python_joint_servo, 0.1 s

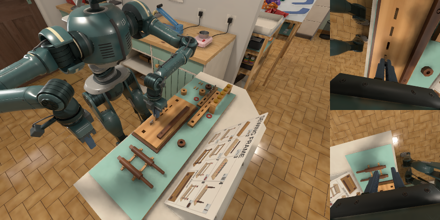R joints 96 80 -85 116 -85 99 -53, 372 -370 242, 0 0 -100, -100 1 0, 34. L joints 76 9 -93 96 75 -87 -2, 379 -40 83, 1 1 -100, 100 -1 1, 5. Torso joints 418. Base. Camera 762 -433 712, -43 52 -74, 78 62 -2
right.servo_j([1.669, 1.396, -1.485, 2.031, -1.477, 1.726, -0.917])
right.gripper.move(0.034)
left.servo_j([1.319, 0.155, -1.624, 1.682, 1.305, -1.515, -0.036])
left.gripper.move(0.005)
torso.move(0.418)
base.move(0.000, 0.000, 0.000)

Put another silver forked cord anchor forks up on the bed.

right.servo_j([1.672, 1.395, -1.483, 2.029, -1.474, 1.730, -0.917])
left.servo_j([1.320, 0.153, -1.648, 1.673, 1.304, -1.490, -0.036])
left.gripper.move(0.000)
torso.move(0.416)
